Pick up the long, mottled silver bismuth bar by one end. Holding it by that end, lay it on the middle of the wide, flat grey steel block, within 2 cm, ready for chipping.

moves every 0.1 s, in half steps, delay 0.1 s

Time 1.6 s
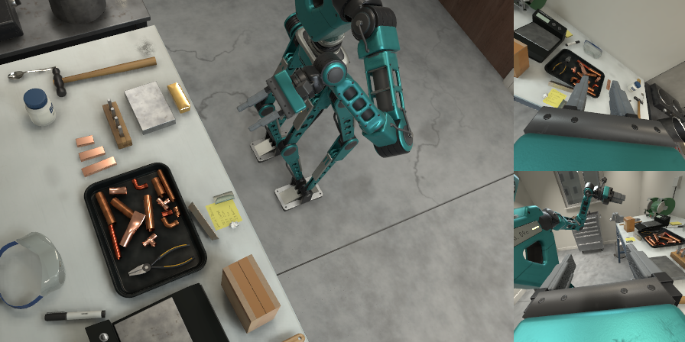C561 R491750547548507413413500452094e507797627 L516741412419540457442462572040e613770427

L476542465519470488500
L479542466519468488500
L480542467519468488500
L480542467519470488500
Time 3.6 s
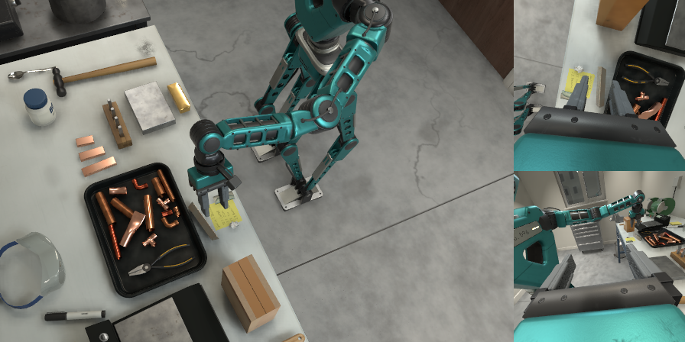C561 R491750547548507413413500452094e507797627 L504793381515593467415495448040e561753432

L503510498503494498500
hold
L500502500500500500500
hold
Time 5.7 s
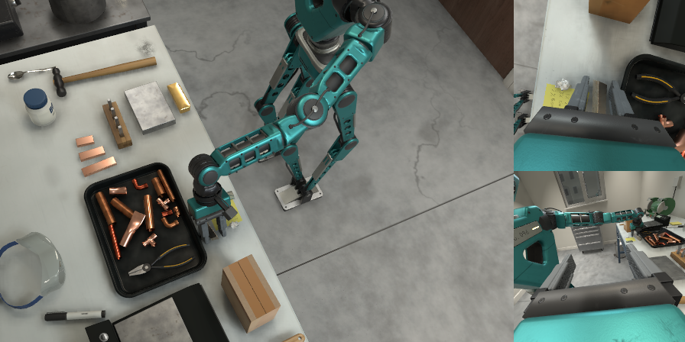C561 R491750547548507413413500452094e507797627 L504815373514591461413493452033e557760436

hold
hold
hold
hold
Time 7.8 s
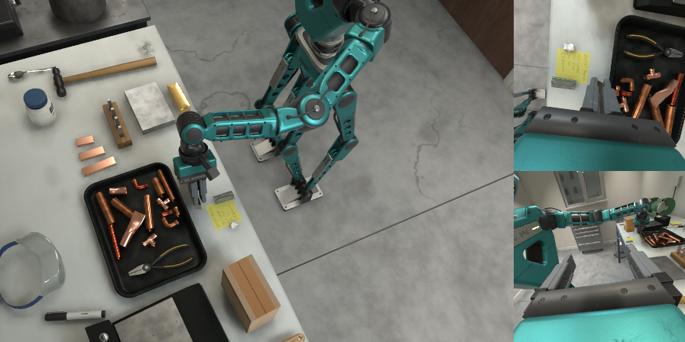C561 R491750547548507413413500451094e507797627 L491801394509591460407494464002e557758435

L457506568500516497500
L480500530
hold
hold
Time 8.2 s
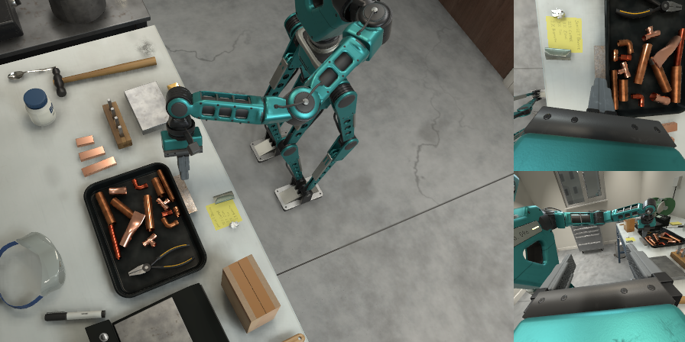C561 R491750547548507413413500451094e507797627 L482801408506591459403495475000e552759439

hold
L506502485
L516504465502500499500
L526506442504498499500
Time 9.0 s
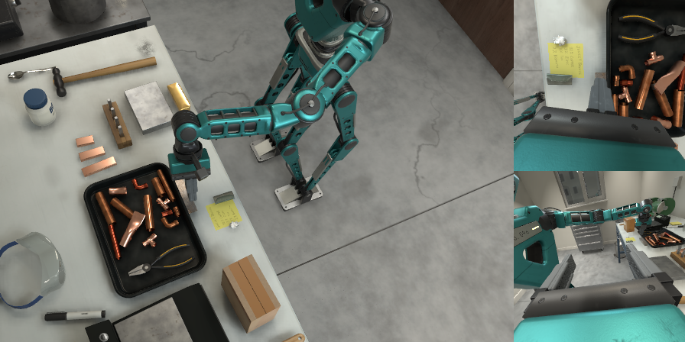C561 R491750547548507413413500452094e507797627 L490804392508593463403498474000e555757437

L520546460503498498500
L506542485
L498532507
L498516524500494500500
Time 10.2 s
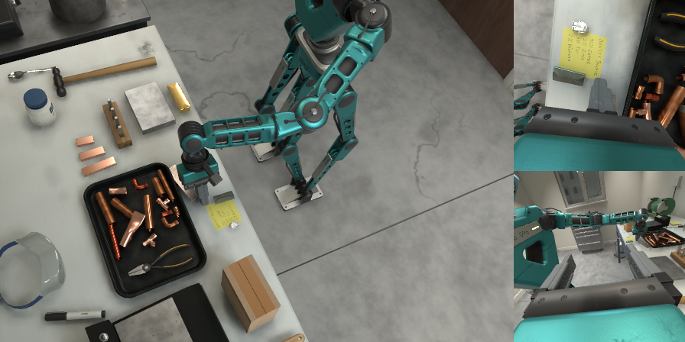C561 R491750547548507413413500451094e507797627 L496815398516593467411499454000e558763436

L498498524503490500500
L498488514503492500500
L494474509500490500540
L486454511500484500540
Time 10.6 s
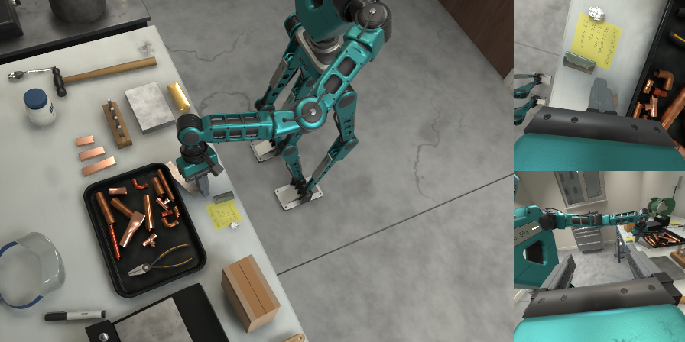C561 R491750547548507413413500451094e507797627 L496813404519593470416500445000e556763437

L478442517501478502540
L466444528501474502540
L458454534500474500533
L464470528500480500500
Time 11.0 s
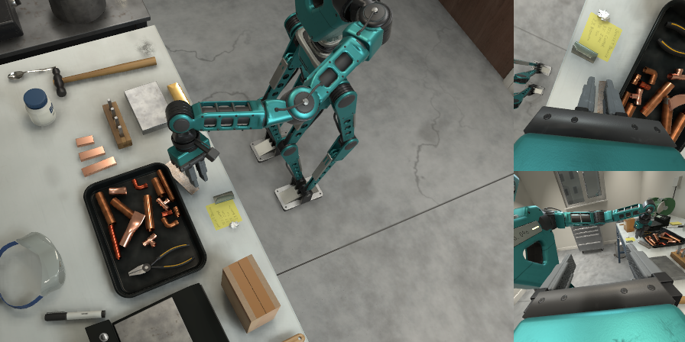C561 R491750547548507413413500452094e507797627 L491803408523594474425500434023e549757441

L476484518500488500500
L489494509
hold
hold
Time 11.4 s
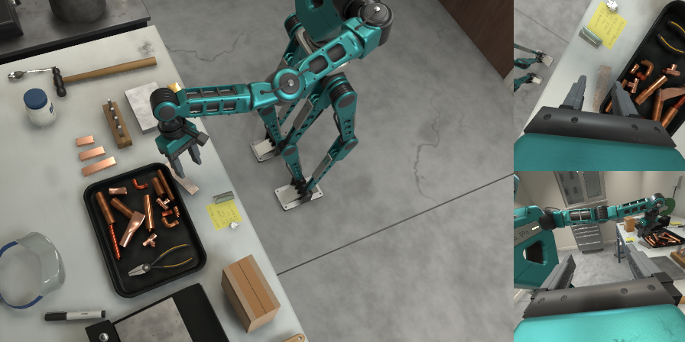C561 R491750547548507413413500451094e507797627 L485798413525594477433500426047e541752448

L506512485499504498494
L515526473499510498500
L517544469498514497500
L515556471498516497500
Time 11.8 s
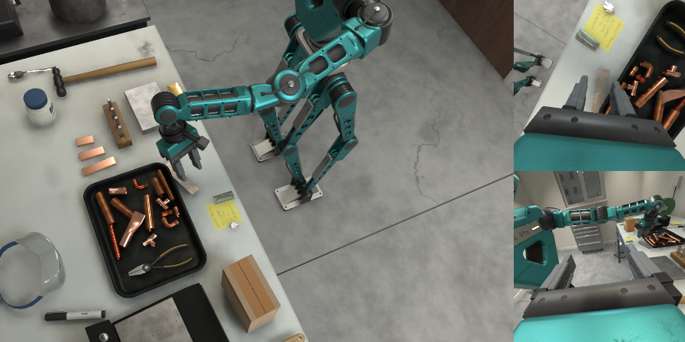C561 R491750547548507413413500452094e507797627 L487802409525593474429500430041e543755446

L508556481497512500500
L502550493
L500536500500502500500
L498520501
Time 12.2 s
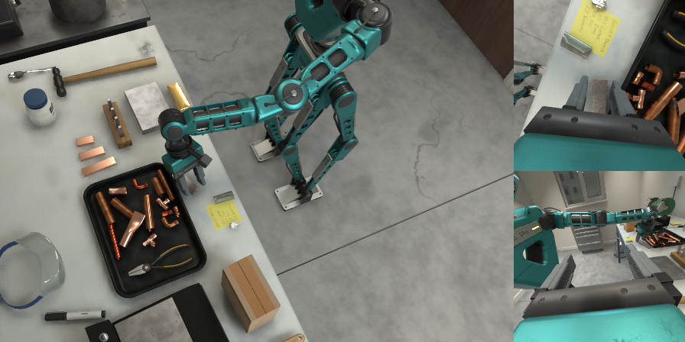C561 R491750547548507413413500452094e507797627 L489813406524593471424500435041e545759446

L498510501
hold
hold
L500498500500500500460
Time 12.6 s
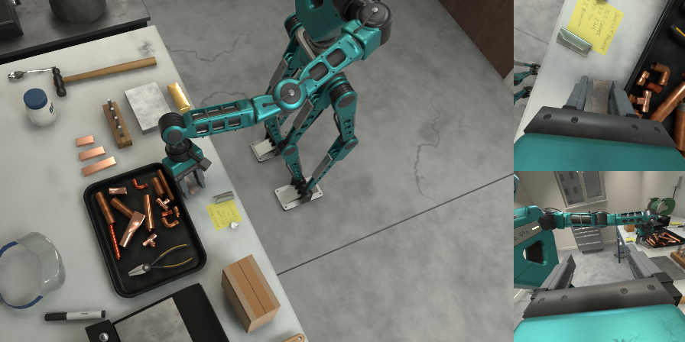C561 R491750547548507413413500452094e507797627 L489816406524593471424500435041e544760447

L500498500500500500460
L500500500500500500460
L500500500500500500464
hold
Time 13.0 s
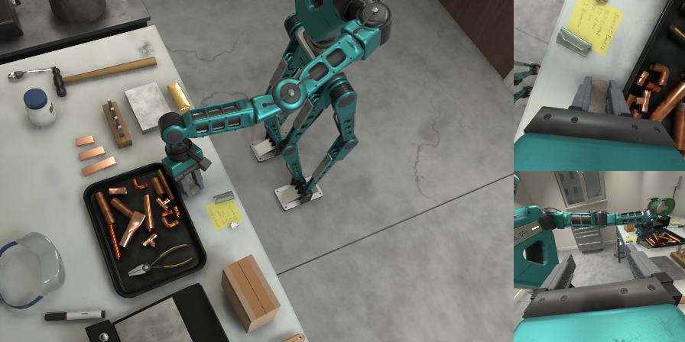C561 R491750547548507413413500452094e507797627 L489816406524593471424500435028e544760447

hold
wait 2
L503500500500512500500
L504496502500524500500
L506486501500522500500
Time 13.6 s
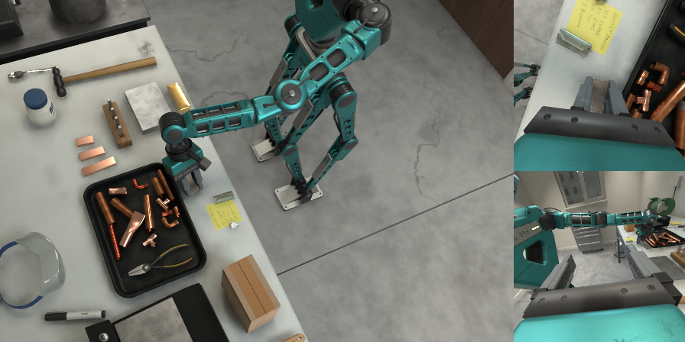C561 R491750547548507413413500451094e507797627 L489816406523593470422500438027e546760446

L501472502501514502500
L496454508501512502500
L493438510501516502500
L491446514501514502500
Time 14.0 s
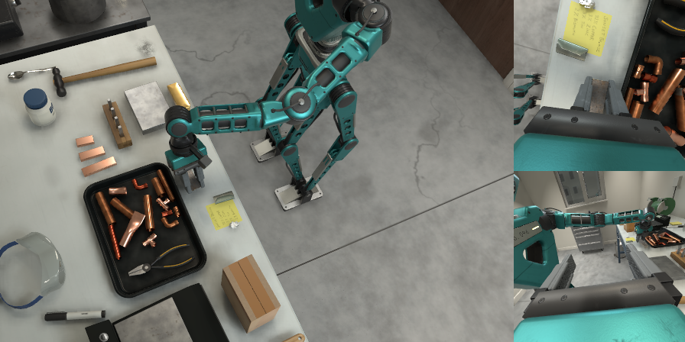C561 R491750547548507413413500451094e507797627 L489810406519592467414500449027e551760441

L491462512502510499500
L493482508
L498492504
hold
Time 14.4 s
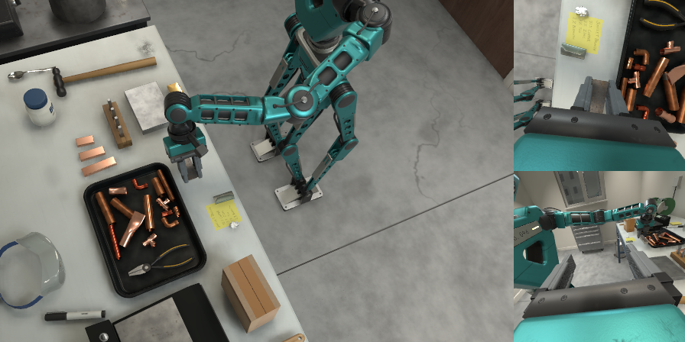C561 R491750547548507413413500451094e507797627 L487802409517593466410501457027e551757440

L500496500501500502500
L498498504
L488498517501506502500
L476498534501514502500
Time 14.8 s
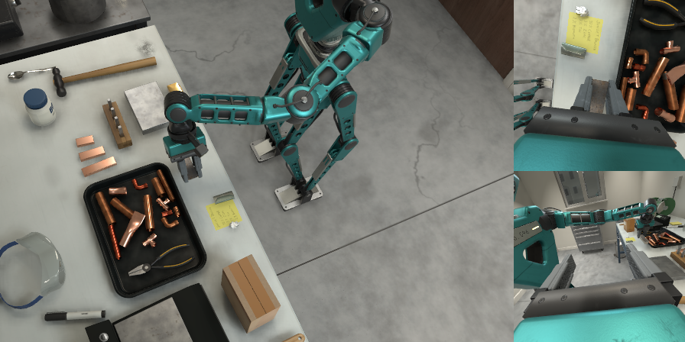C561 R491750547548507413413500452094e507797627 L487802409516593466410500457027e550758440

L458496557501524502500
L443498577501530502500
L435496586500534500500
L436496587500536500500
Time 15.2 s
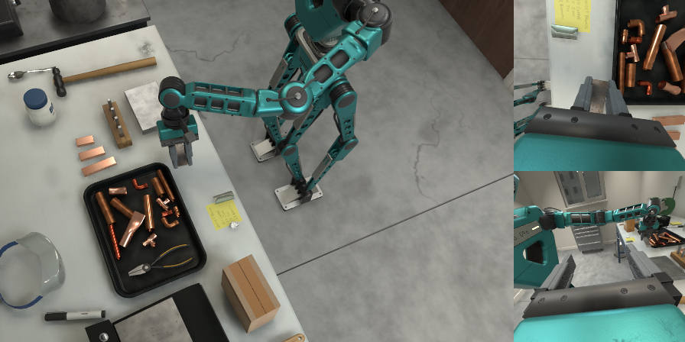C561 R491750547548507413413500451094e507797627 L479802421510593464404500473027e546758444

L436498587501536502500
L436498587503536500500
L434498588503536500500
L436498587501534502500
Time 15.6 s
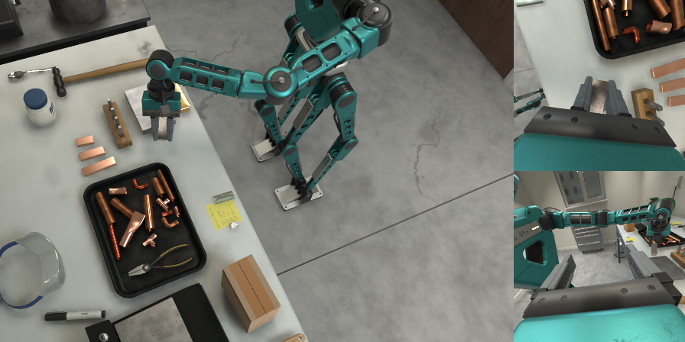C561 R491750547548507413413500452094e507797627 L464802440500593463400500500027e537757455

L447506576501528502500
L458516560500520500500
L472524539500510500500
L486526521
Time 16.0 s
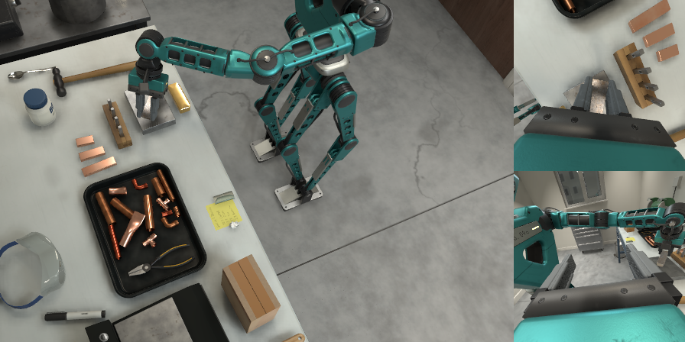C561 R491750547548507413413500452094e507797627 L451805458491593463403500523027e529755472

L496518508
L500508503
L501502502
hold
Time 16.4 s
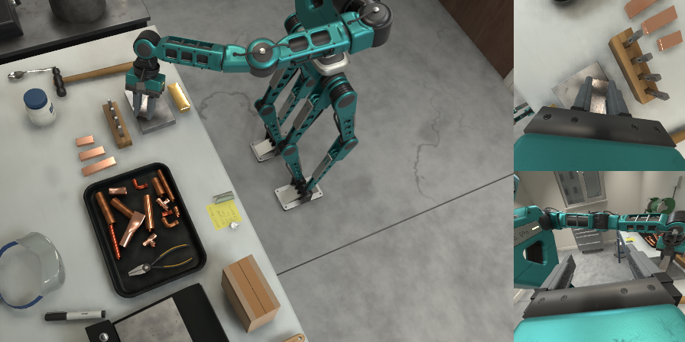C561 R491750547548507413413500452094e507797627 L450809459491593463403500523027e528756474

hold
hold
L500500500502500499521
hold
hold
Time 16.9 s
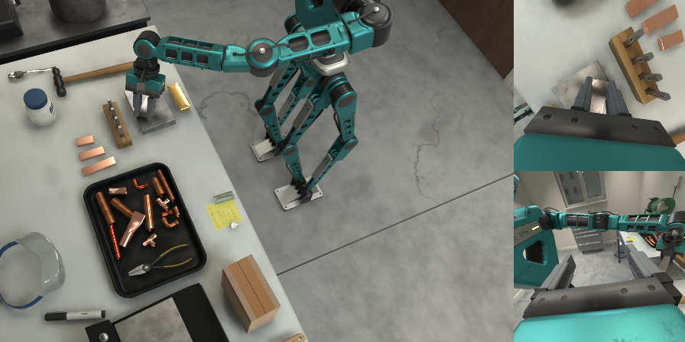C561 R491750547548507413413500452094e507797627 L450809459491593463403500523027e528756474

hold
hold
hold
L501496502
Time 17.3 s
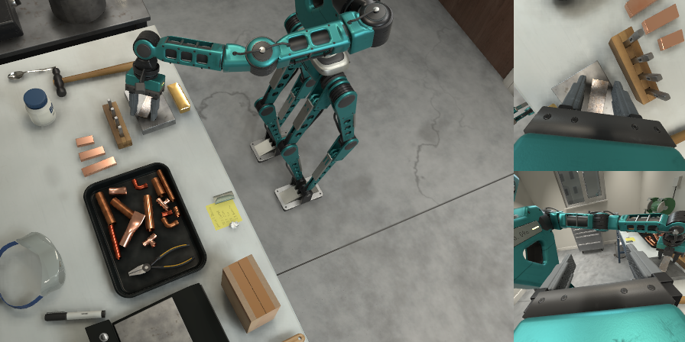C561 R491750547548507413413500451094e507797627 L450809459491593464403500523048e528756474

L501486504
L504466512
L506442521
L506424528
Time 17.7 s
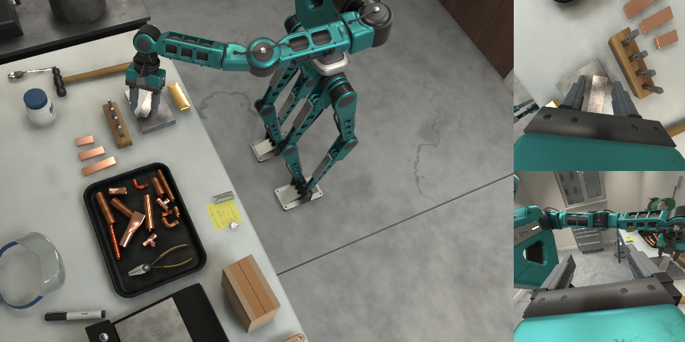C561 R491750547548507413413500451094e507797627 L450804461491593464403500523048e528754473

L508414534
L507420532
L505442524
L503468513
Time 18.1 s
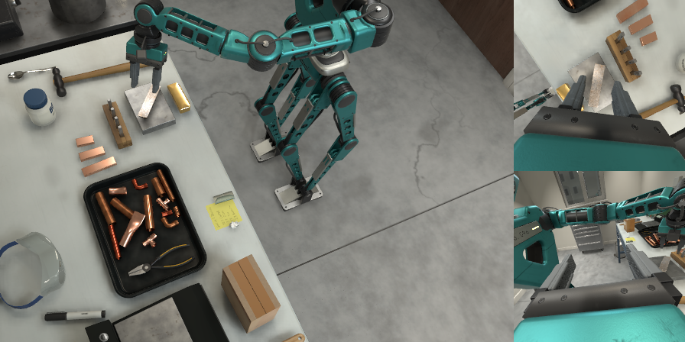C561 R491750547548507413413500451094e507797627 L452786468491593464403500523048e528747472

hold
L500498500
hold
L500500500
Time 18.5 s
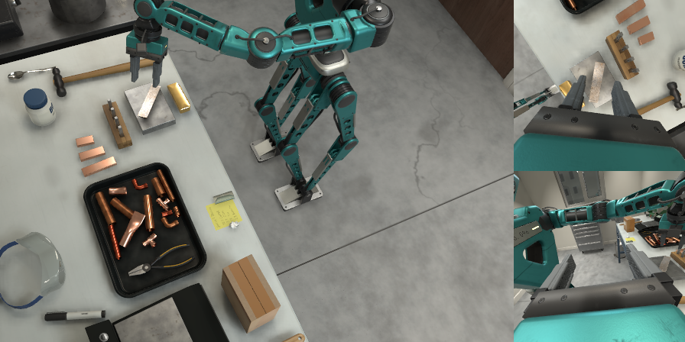C561 R491750547548507413413500451094e507797627 L452784469492593464403500523048e527745472

hold
hold
hold
hold
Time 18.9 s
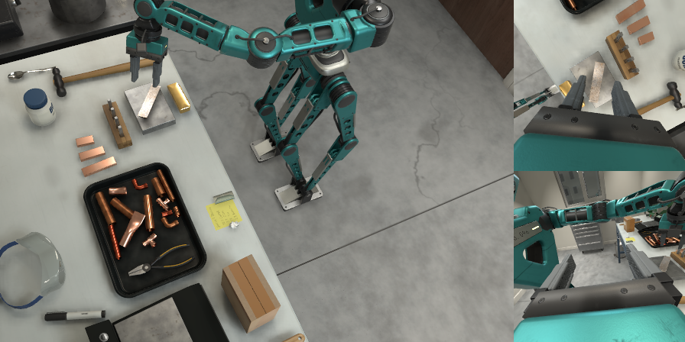C561 R491750547548507413413500451094e507797627 L452784469491593464403500523048e527745472

hold
hold
hold
hold
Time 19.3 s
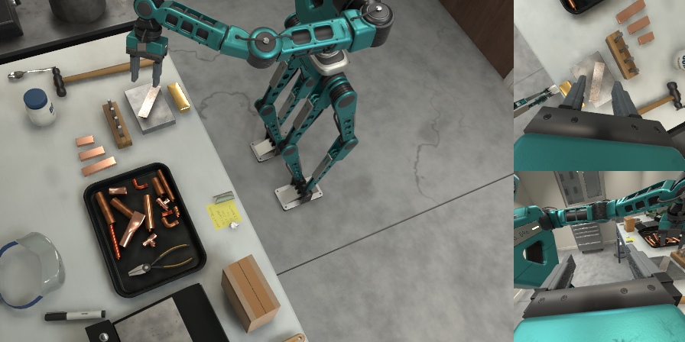C561 R491750547548507413413500451094e507797627 L452784469491593464403500523048e527745472

done
